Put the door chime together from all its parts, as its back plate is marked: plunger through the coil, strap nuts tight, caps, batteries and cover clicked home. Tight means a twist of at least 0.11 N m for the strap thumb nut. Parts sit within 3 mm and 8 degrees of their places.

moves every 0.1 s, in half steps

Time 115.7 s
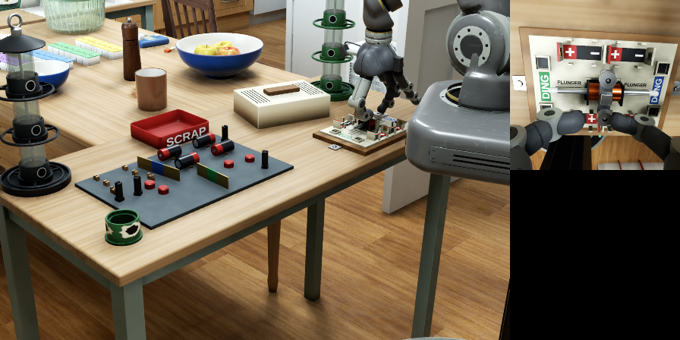C524 R568644643503600504572495569028t500476657i530625657m500527661r470622659e570490589

R525506493t500499500m500494499
R508500527m500498500
R507500543
R511500543500498500500
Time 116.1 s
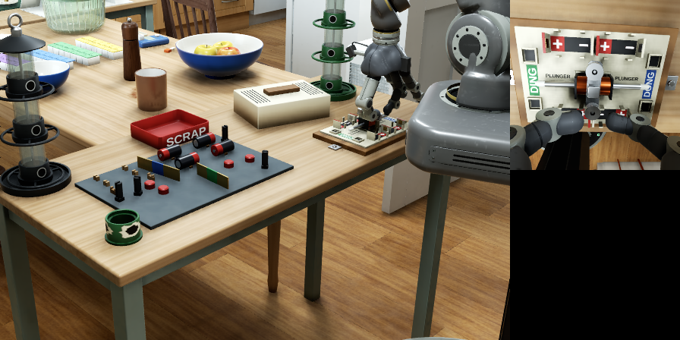C524 R572645646503600503572496569024t500475657i530625657m500522660r470622659e571491592

R497500517500486500500
R481502498502470499500t500505500
R482504491502456499500
R493502490500446500500t500504500
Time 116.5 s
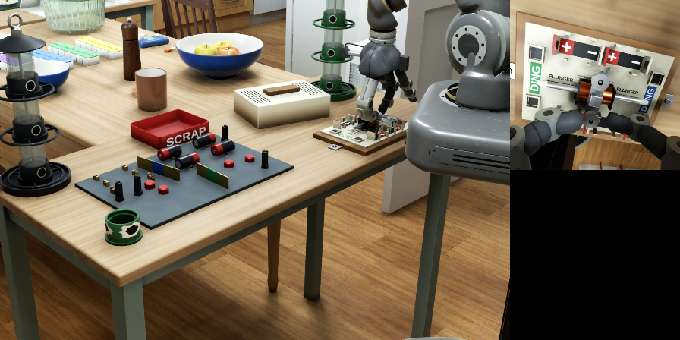C524 R570645647503600504556495583024t500475658i530625657m500522660r470622659e572491593

R502502495500450500500t500501500
R504502498501460502500
R502502499500476500500
R500500500
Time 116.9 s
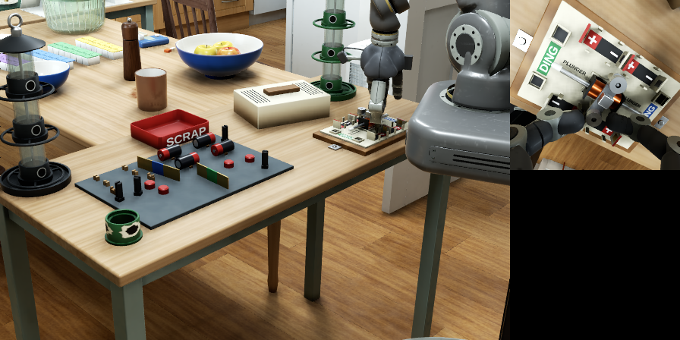C524 R570645646501600504528495596023t500476658i530625657m500522660r470622659e576491594

hold
hold
Rt500504500m500496500r500503498
Rm500495500
